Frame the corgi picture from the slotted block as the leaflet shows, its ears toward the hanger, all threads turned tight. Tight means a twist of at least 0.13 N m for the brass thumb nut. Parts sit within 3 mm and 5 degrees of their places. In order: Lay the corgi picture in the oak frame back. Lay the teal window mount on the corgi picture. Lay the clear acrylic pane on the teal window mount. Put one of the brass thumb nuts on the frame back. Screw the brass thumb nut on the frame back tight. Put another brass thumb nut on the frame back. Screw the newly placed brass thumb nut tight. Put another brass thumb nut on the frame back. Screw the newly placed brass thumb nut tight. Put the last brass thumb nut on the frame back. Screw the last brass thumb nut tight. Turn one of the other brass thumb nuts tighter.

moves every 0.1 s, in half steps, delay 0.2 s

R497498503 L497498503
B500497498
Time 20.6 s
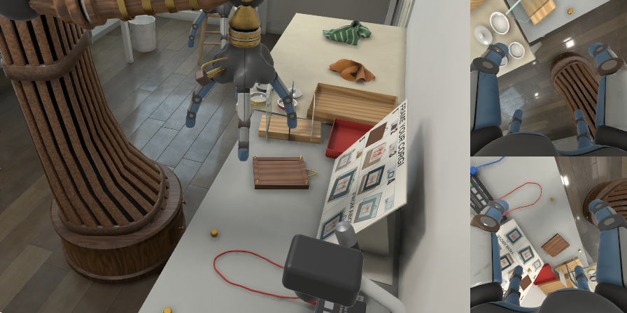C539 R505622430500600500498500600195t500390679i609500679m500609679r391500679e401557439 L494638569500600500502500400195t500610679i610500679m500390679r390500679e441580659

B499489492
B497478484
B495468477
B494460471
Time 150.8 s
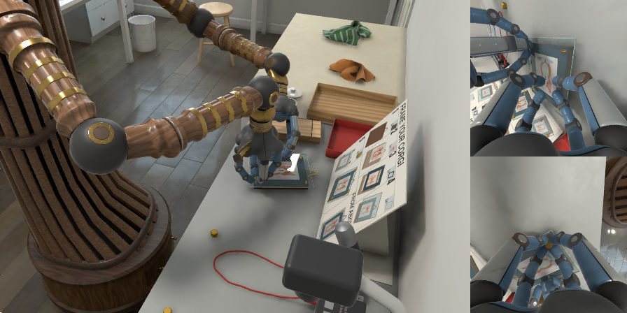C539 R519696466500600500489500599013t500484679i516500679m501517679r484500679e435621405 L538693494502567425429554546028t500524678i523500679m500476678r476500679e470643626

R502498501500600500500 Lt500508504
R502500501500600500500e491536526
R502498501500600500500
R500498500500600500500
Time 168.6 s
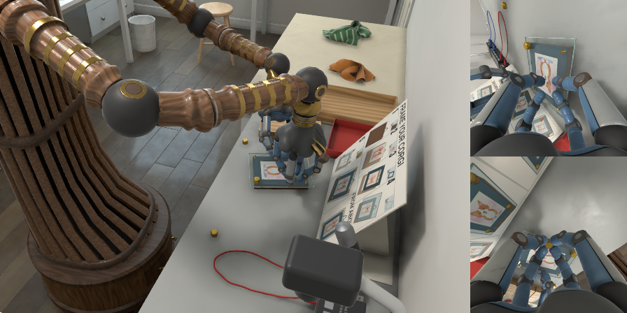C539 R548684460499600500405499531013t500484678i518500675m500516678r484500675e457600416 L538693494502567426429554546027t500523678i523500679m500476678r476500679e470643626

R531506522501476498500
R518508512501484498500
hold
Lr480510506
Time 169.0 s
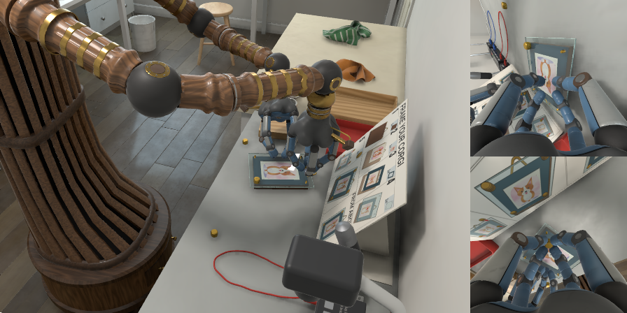C539 R556685467499600500400499508013t500484678i518500675m500516678r484500675e463599425 L538693494502567425429554546027t500523678i523500679m500476678r476500679e470642626

hold
Ri496499498m501490495r504499498
hold
hold
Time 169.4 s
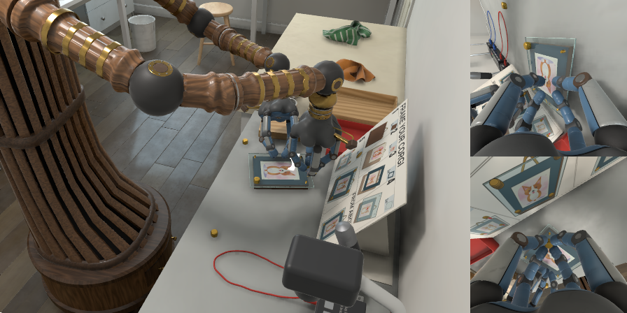C539 R556685467499600500400499507013t500484678i518500675m500516678r484500675e462599425 L538693494502567425429554546027t500523678i523500679m500476678r476500679e469643626

R498500499
hold
R498500499
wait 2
R497510500498486499500
R497520500498470499500
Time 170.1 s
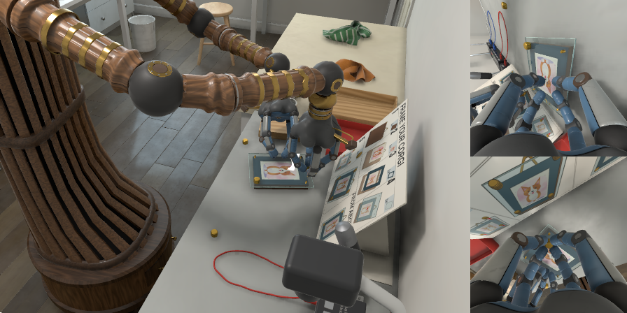C539 R556685467500600500400500507013t500484678i518499675m500516678r484500675e462599424 L538693494502567425429554546027t500523678i523500679m500476678r476500679e469643626

R497526500500466500500
R496526502501468498500
R496526502501476498500
R497526500500486500500
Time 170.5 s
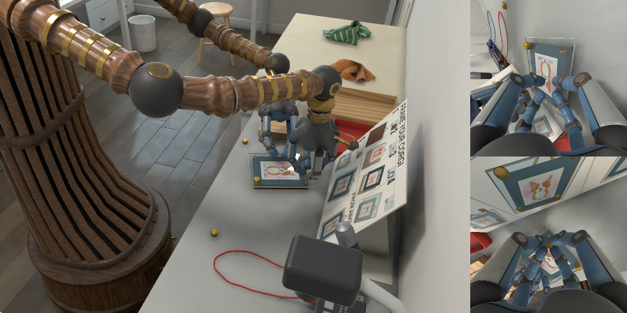C539 R556690467500600500401500487013t500484678i518499675m500516678r484500675e462601425 L538693494502567425429554546027t500523678i523500679m500476678r476500679e469643626

R497522500e506504512
R497516500500506500500e502508510 Lr480510506
R500506500501542498500e493536512 Lr480510505
R500502500501578498500
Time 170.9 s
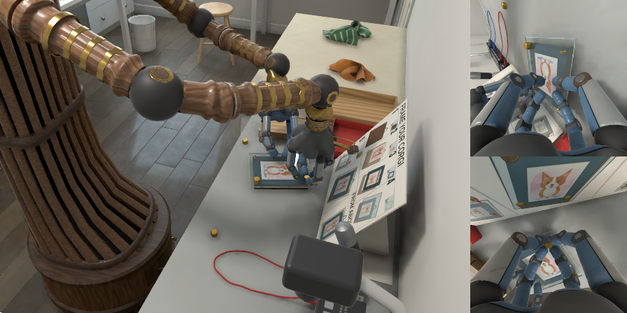C539 R556695467500600500402500478013t500484678i518499675m500516678r484500675e462603426 L538693494502567425429554546027t500523678i523500679m500476678r476500679e470643626

R498502499500594500500
R498502499499598502500i495501498 Lt500508504
R500502500500600500500
R498502499500600500500
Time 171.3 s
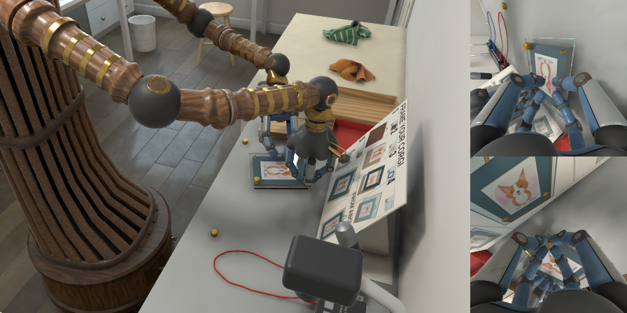C539 R556695467501600501403501525013t500484678i518499675m501516678r484500675e460609427 L538694494502567425430554546027t500523678i523500679m500476678r476500678e470643626

R498502499500598500500
R498502499500598500500 L496520499r480511507
R498500499500598500500e501514514
R498500499500598500500 Lt500509504
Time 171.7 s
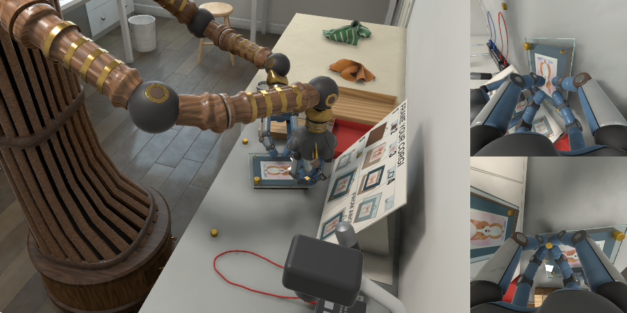C539 R556695467501600500446500584013t500484678i518500675m501516678r484500675e459613429 L538694494501567425430554547027t500522678i523500679m500476678r476500678e470643626

R498502499502598501500
R498502499502598501500e503512515
R498500499500598500500
R497500500500596500500 Lr480512507
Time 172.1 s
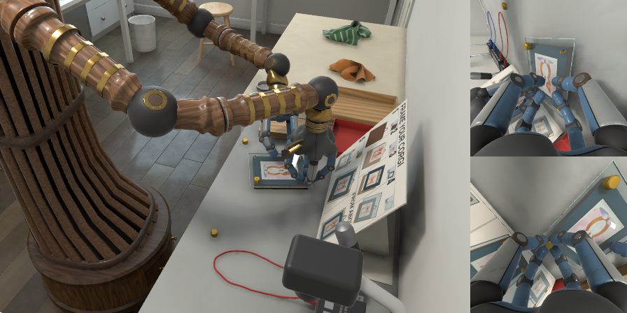C539 R556695466501600500517499599013t500484678i518500675m500516679r484500675e458617431 L538694494502567425430554546027t500522678i523500679m500476678r476499678e470643626

R497500500500596500500m499489494
R497500500500598500500e502514517
R497500500500598500500 Lt500509504
R497500500500596500500
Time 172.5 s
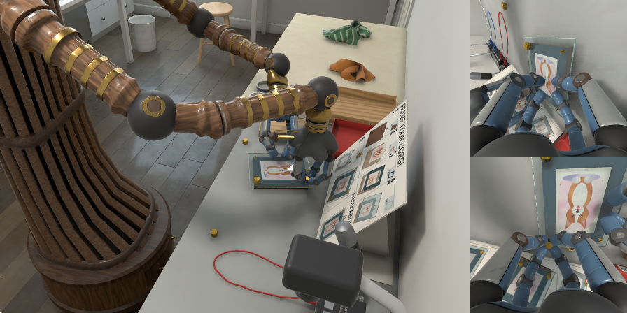C539 R556695466501600500584499554013t500484678i518500675m500516679r484500675e456622433 L538694494502567425429554546027t500523678i523500679m500476678r476500679e470643626

R498500499502596501500 L496518499
R497500500502598501500e502510517 Lt500510504
R499500502500598500500
R497500500498598499500
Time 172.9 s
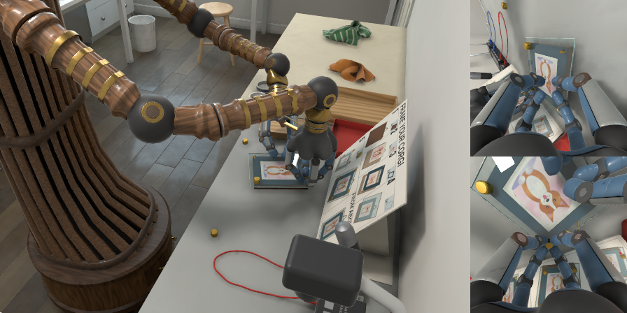C539 R556695466500600501599500483013t500484678i518500675m500516679r484500675e455625436 L538693494502567425429554546027t500523679i523500679m500476678r476500679e470643626

R497500500500598500500
R499500502500600500500e502512520
R499500502500602500500
R499498502500602500500
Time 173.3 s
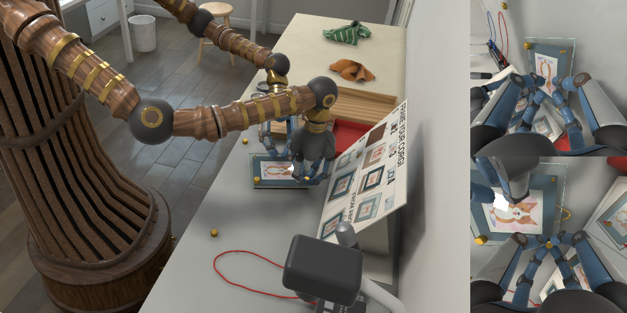C539 R556695466500600500561500420013t500484678i518500675m500516679r484500675e454629440 L538693494502567425430554546027t500523679i523500679m500476678r476500679e470643626

R499500502500602500500
R499500502500602500500e501508521
R499498502500602500500
R500500500500602500500 Lt500509503
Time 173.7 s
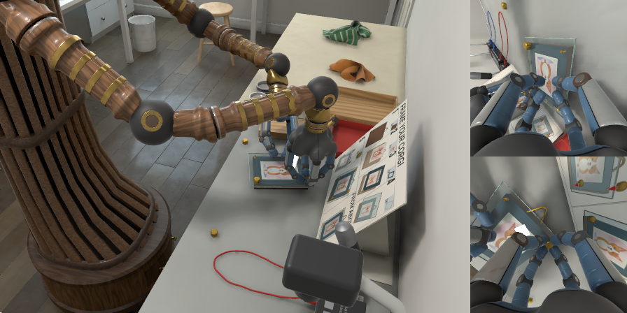C539 R556695467500600501497501400013t500484678i518500675m500516679r484500675e454632444 L538693494502567425429554546027t500523679i523500679m500476678r476500679e470643626

R500500500498574499500t501507497i495501497m500490495r505499497
R499498502498532499500
hold
R498500499500500500500
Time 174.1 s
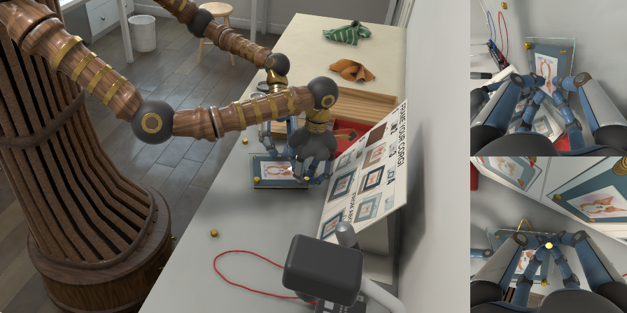C539 R556695467500600500434501425013t500484678i518500675m500516679r484500675e453635448 L538693494502567425430554546027t500523678i523500679m500476678r476500679e470643626

Rr504500498
Rt500503498i498500499m500495498r502500499
R498500499500498500500t500499500i501500500m500501500r499500500
R500500500500490500500
R500500500500480500500t500499500i502500500m500502500r498500500 Lt500508504
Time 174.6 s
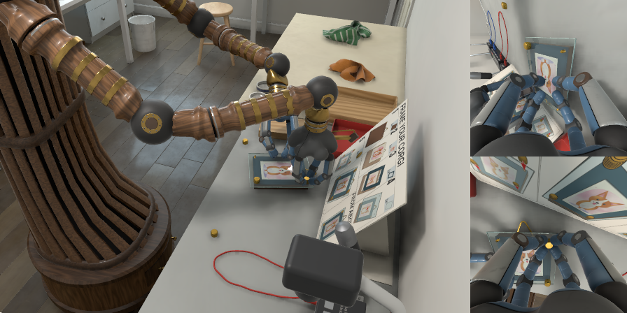C539 R556695467501600500432501427014t500483679i519500676m500517679r484500675e453635448 L538693494502567425430554546028t500524678i523500679m500476678r476500679e469643626

R500500500500456500500t500498500i502500500m500502500r498500500e509484489
R500500500500424500500i502500500r498500500
R501498498500404500500i500501500r499500500
R500500500500398500500t500496500i500500501m500503500r500500501
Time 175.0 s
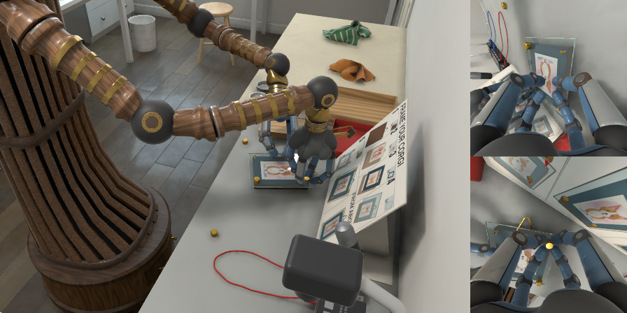C539 R556695467500600500460500408019t500481679i521500675m500520679r481500675e453633446 L538693494502566425430554546027t500523678i523500679m500476678r476500679e469643626

R498500499500398500500t500497500i498500501r502500501e508480478
R498498499500398500500i497500501
R500496497500398500500i498500501r500500501
R500498500502400501500i499500500
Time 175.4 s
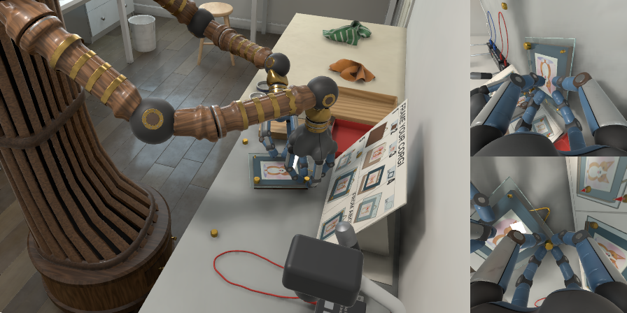C539 R556696467500600499527499404024t500478679i520500677m500522679r482500677e454631443 L538693494502566425430554546027t500523678i523500679m500476678r476500679e470643626

R500500500502402501500e509476486
R498500499500402500500r501500499
R498498499500402500500
R499498502500402500500e510478488
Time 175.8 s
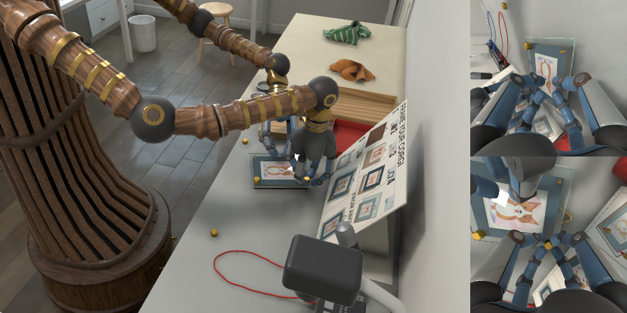C539 R556696467500600500586500449025t500478679i518500677m500522679r481500678e455627439 L538693494502567425430554546027t500523679i523500679m500476678r476500679e470643626

R499500502502402501500
R500498500502402501500e509474489
R498500499500402500500e511470486
R498498499500404500500
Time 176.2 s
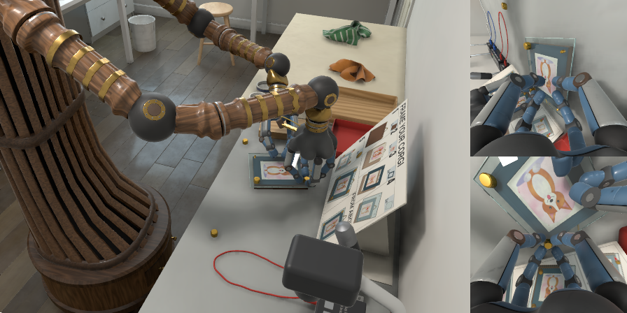C539 R556696467500600500595500530025t500478679i518500677m500523679r481499677e457622434 L538693494502567425430554546027t500523679i523500679m500476678r476500679e470643626

R497498500500404500500i501500500r500501500
R500498500500402500500i501500501r499501501e509478495
R500500500500402500500
R498500499502402501500i501500501 Lt500508503
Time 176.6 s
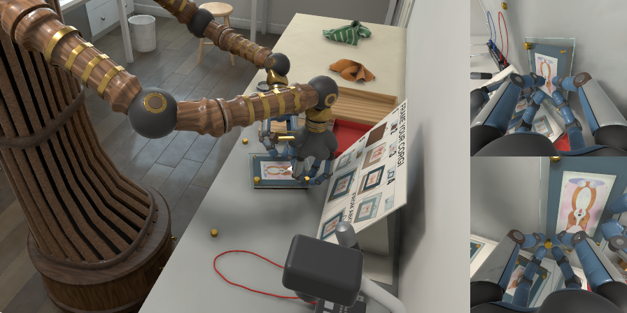C539 R556695467501600500550500586025t500478679i519500677m500523679r481500677e458617431 L538693494502567425430554546027t500523679i523500679m500476678r476500679e470643626

R497500500502402501500i502500501r498500501
R499498502500402500500r498500501e508480496
R499498502500402500500i502500501r498500501
R500498500500402500500
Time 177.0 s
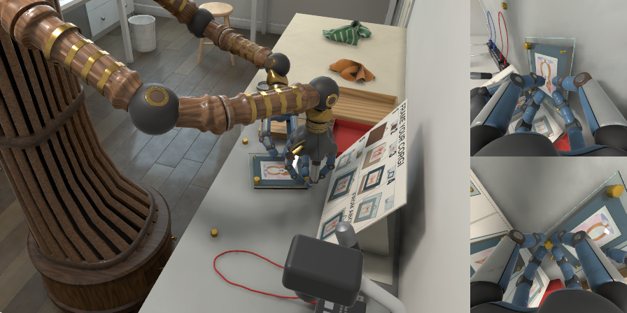C539 R556696467500600500478500598025t500478679i521500678m500523679r479500678e459613430 L538693494502567425430554546027t500523678i523500679m500476678r476500679e470643626

R498500499500404500500e506484499
R498498499501404498500i501500500r499500500 Lr480511506
R500498500501402498500e507482498
R499500502500402500500e515460497
